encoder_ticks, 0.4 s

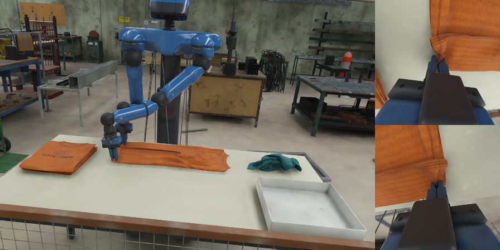R joints 1 -22 134 0 -112 -1, 283 -219 20, 0 0 -100, 0 -100 0, 6. L joints -48 50 34 -5 -90 -132, 489 -211 16, 0 14 -99, 0 99 14, 9. Torso joints 646. Base. Camera 1822 243 736, -94 -5 -35, -7 100 6
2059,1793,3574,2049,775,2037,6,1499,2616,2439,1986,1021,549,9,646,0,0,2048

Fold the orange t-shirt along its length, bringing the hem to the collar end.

2060,1794,3573,2050,774,2037,4,1502,2599,2467,1985,1012,546,5,646,0,0,2048
